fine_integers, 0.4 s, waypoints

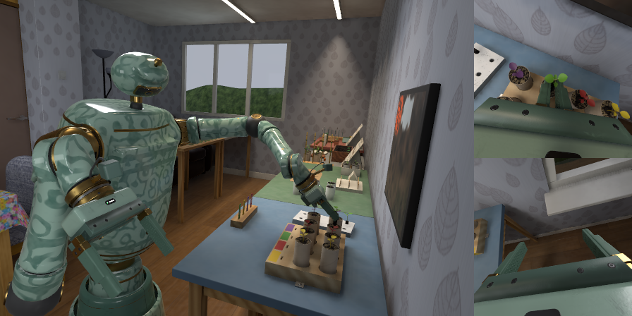R 455 -408 242, 71 1 -70, 0 -100 -1, 110. L 706 208 147, 69 13 -71, 18 -98 -1, 10. Base. Camera 730 -740 502, -36 91 -20, 93 37 5
45479,-40829,24216,-28903,32,-12102,11000,70599,20772,14742,-28251,-2574,-11634,1023,0,0,0

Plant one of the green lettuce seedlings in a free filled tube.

45486,-40820,24205,-28903,33,-12098,11000,70573,20732,12757,-28244,-2585,-11605,4823,7,-17,-1
